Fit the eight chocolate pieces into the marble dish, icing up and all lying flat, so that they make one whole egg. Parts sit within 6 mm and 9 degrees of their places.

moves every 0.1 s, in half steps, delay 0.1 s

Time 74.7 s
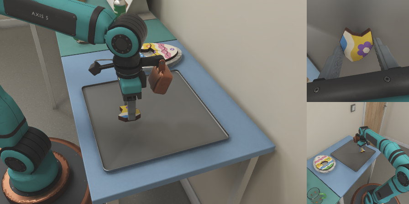C539 R490627405500600499479501598054

R517498677502562498500
R518498678502562498500
R516498678502562500500
R517498677502562500500
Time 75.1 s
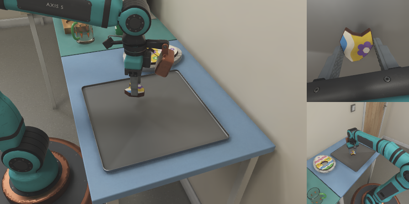C539 R493627435500600499517501599054

R518500677502562500500
R517500677502562499500
R518500678502562499500
R516502677502562499500
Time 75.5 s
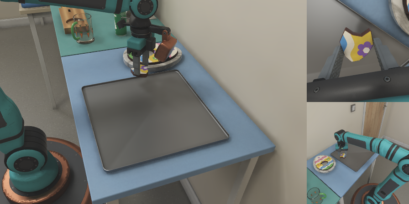C539 R496627459500600499545501589054

R518504677503562501500
R517510674503562501500
R516516664503558500500
R513516631503546500500
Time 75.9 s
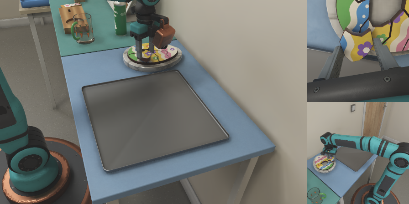C539 R499628490500600499574501567054

R509514592503532500500
R503506551
R501502523
R500500507500504500500
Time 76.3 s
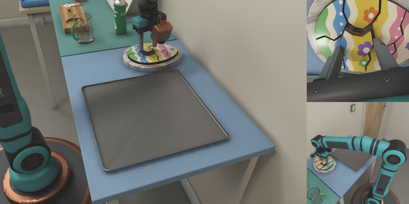C539 R500630501500600500583500556054

hold
hold
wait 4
R499496497
hold
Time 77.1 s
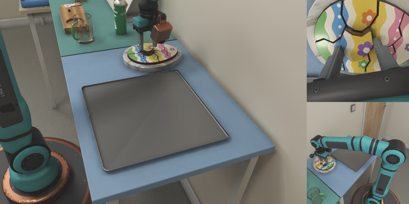C539 R501630502500600500583500555054

hold
R498500499
R498504499
R498508499
R499510497
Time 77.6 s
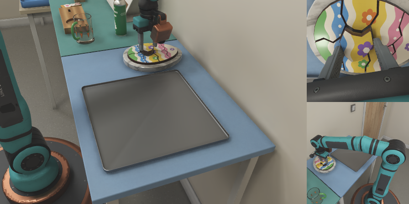C539 R501630502500600500583500555054

R499510497
R498510499
R498510499
R498510499
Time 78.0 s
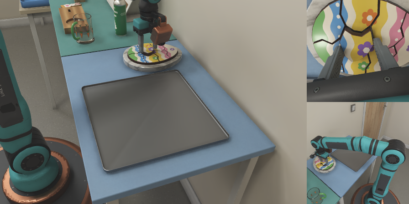C539 R501633501500600500583500555054

R498508499
R498506499
R498502499500500500510
R498500499500500500506
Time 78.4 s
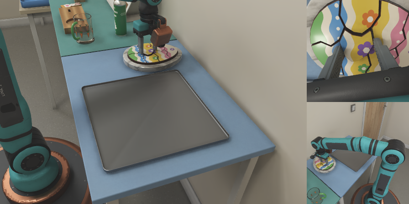C539 R501634501500600500583500555054

hold
hold
R498496499
R498492499
R498490499
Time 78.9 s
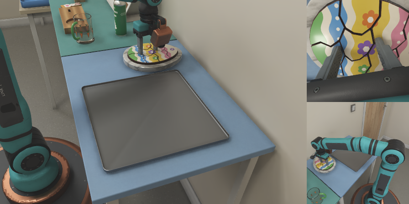C539 R501634502500600499583501555060

hold
hold
hold
hold
R500484500
